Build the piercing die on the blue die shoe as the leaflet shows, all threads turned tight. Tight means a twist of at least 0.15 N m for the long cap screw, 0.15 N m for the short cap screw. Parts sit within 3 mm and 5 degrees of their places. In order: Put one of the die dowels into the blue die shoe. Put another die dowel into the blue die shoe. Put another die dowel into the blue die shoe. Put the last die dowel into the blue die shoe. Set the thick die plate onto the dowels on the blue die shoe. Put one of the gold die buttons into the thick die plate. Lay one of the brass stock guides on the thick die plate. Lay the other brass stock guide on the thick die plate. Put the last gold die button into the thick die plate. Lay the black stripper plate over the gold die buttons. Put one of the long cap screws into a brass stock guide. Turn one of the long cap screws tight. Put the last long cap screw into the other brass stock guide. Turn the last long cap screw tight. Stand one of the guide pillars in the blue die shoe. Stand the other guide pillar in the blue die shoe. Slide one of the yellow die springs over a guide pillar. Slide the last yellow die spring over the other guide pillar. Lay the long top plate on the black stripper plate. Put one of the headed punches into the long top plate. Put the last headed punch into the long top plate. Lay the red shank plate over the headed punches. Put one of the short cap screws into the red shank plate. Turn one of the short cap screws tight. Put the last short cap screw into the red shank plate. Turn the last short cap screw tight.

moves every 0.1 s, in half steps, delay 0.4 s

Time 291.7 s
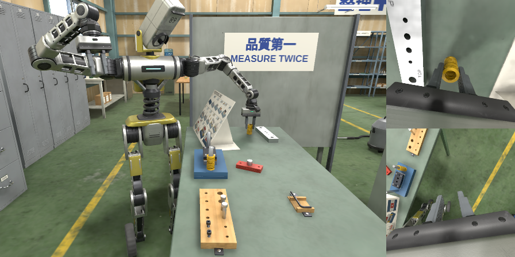C516 R415519481517596476419500441033e347505513 L591615625500600500400500502031e547516662

L514480416
L517478407
L517478402
L518476401e542516443
L518476401e539518440
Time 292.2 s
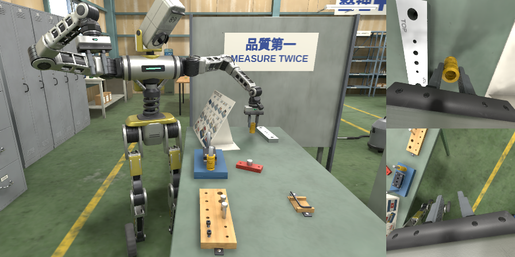C516 R415519481517596476419500441033e347504513 L594609611500600500400500502031e553516657

L517474400e538514434
L517474400e536510428
L518476401e533510423
L518476401
L517476400
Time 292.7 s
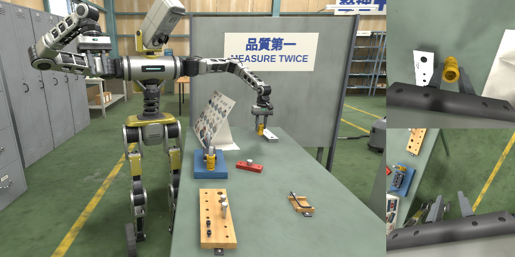C516 R415519481517596476419500441033e347505513 L598603583500600500400500502031e564520640

L516474401
L509464405
L502452410
L491436422
L480424437500500500500
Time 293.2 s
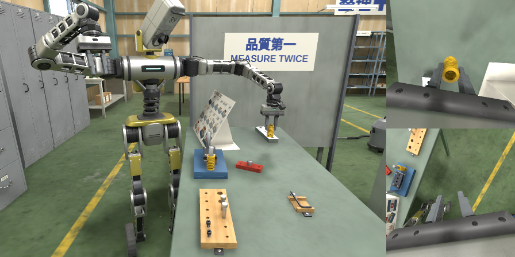C516 R415519481517596476419500441033e347505513 L603597556500600500400500502031e571522617

L471416449
L465412458
L463410462
L463410462e496470469
L463410462e494468466
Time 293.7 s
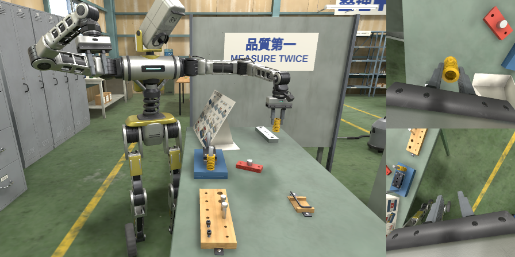C516 R415519481517596476419500441033e347505513 L599578536500600500400500502031e572519603

L463412462e491466465
L455416465
L443426468
L424462483
L412502501
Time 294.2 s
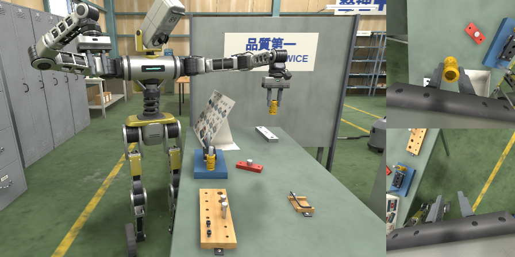C516 R415519481517596476419500441033e347505513 L589554525500600500400500502031e571511594

L412534515
L413550522
L415556523
L416558525
L416558525
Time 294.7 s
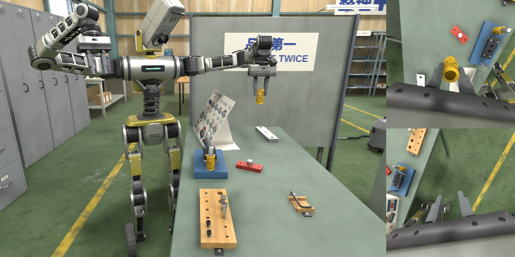C516 R415519481517596476419500441033e347505513 L568547523501600500400501502031e570509593

L417558524
L417556524e501508497
L419554523e500504493
L430546520
L439540517
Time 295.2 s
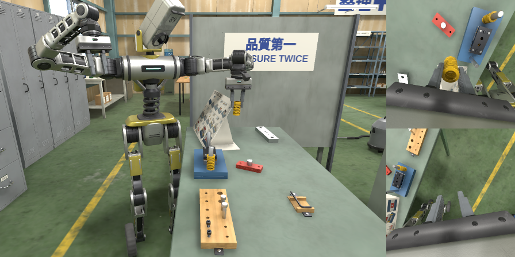C516 R415519481517596476419500441033e347505513 L545563529501600500400501502031e571514596

L450534514
L458528513
L466522510
L474516508
L480512506
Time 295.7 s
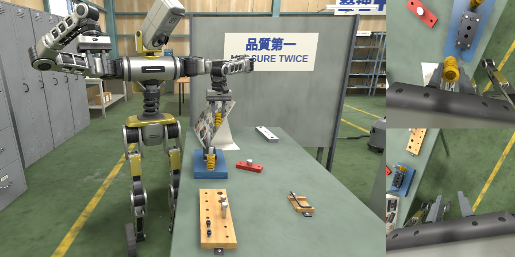C516 R415519481517596476419500441033e348505513 L527576535500600500400500502031e571516592

L485508503
L493504500
hold
hold
hold
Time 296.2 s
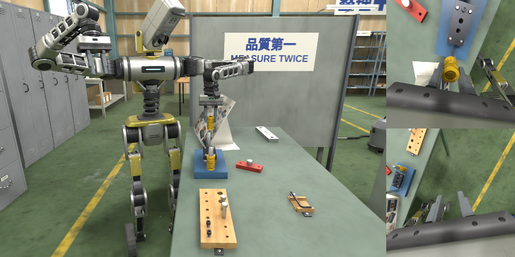C516 R415519481517596476419500441033e348505513 L520580537500600500400500502031e570518588

L498510504
L496522505
L497534502
L499542498
L500550500501500502500
L500554500
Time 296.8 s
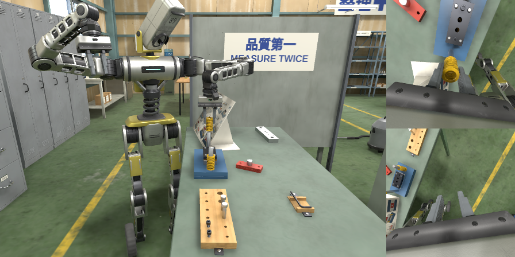C516 R415519481517596476419500441033e348505513 L519583537500600500400500502031e570519588

L500556500
L498554501
L500546500
L500540500
L500532500e497504492
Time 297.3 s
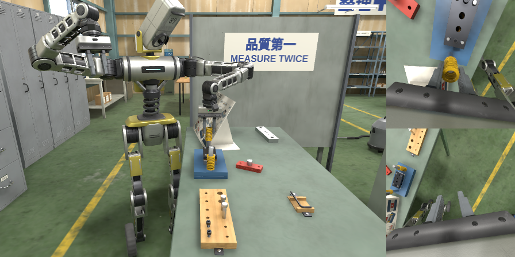C516 R415519481517596476419500441033e348505513 L519597537499600501400499502031e569525586

L500524500e497506495
L500518500e497506495
L498516501
L500508500
hold
